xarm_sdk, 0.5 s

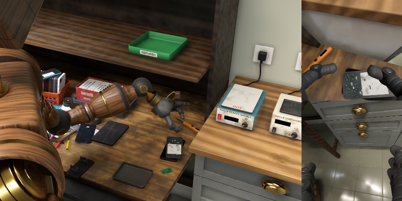R 659 -325 839, 31 68 -67, 82 -54 -17, 126, tips 0 -75 145, 23 74 147, 0 74 147, -23 74 147. L 697 362 858, 67 -27 -69, -50 -86 -14, 48, tips 0 35 130, 23 -102 130, 0 -31 131, -23 -102 130. Camera 139 -835 1746, 28 81 -51, 95 -32 1
right.set_servo_cartesian([658.8, -325.4, 839.3, -165.6, -46.6, 46.3])
right.set_gripper_position(850)
right.move_thumb(0.0, -75.3, 145.1)
right.move_index(23.0, 73.6, 146.7)
right.move_middle(0.0, 73.6, 146.7)
right.move_ring(-23.0, 73.6, 146.7)
left.set_servo_cartesian([697.2, 361.7, 857.7, -168.6, -44.9, -38.1])
left.set_gripper_position(325)
left.move_thumb(0.0, 34.6, 130.4)
left.move_index(23.0, -101.8, 130.0)
left.move_middle(0.0, -31.3, 130.9)
left.move_ring(-23.0, -101.8, 130.0)

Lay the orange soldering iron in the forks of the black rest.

right.set_servo_cartesian([659.0, -325.5, 839.1, -165.7, -46.6, 46.3])
left.set_servo_cartesian([746.7, 447.4, 812.4, -165.4, -49.8, -44.4])
left.set_gripper_position(307)
left.move_thumb(0.0, 33.4, 130.2)
left.move_index(23.0, -102.8, 129.0)
left.move_middle(0.0, -30.3, 130.9)
left.move_ring(-23.0, -102.8, 129.0)
